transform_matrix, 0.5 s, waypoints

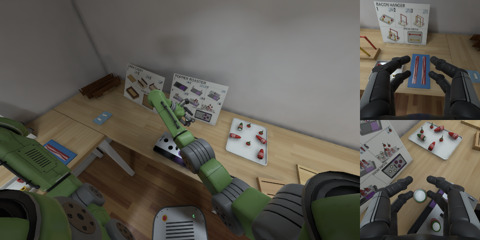R 580 -87 198, 12 -67 -73, -98 -18 0, 28, tips 19 -22 147, 18 22 147, -18 22 147, -18 -22 147. L 414 682 313, 35 74 -58, 91 -42 0, 40, tips 18 28 147, 18 -28 147, -18 -28 147, -18 28 147. Base. Camera 111 -2 741, 65 -3 -76, -5 -100 0
right matrix: 0.131 -0.984 0.118 0.580 -0.719 -0.176 -0.672 -0.087 0.683 0.003 -0.731 0.198; gripper: 0.028; thumb: 0.019 -0.022 0.147; index: 0.018 0.022 0.147; middle: -0.018 0.022 0.147; ring: -0.018 -0.022 0.147
left matrix: 0.244 0.905 0.348 0.414 0.522 -0.425 0.740 0.682 0.817 0.001 -0.576 0.313; gripper: 0.040; thumb: 0.018 0.028 0.147; index: 0.018 -0.028 0.147; middle: -0.018 -0.028 0.147; ring: -0.018 0.028 0.147
base: 0.000 0.000 0.000

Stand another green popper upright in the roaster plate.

right matrix: 0.265 -0.942 0.205 0.517 -0.738 -0.334 -0.587 0.051 0.621 0.004 -0.784 0.154; index: 0.018 0.022 0.146; middle: -0.018 0.015 0.145; ring: -0.018 -0.016 0.145
left matrix: 0.245 0.905 0.348 0.414 0.522 -0.425 0.740 0.682 0.817 0.000 -0.576 0.313
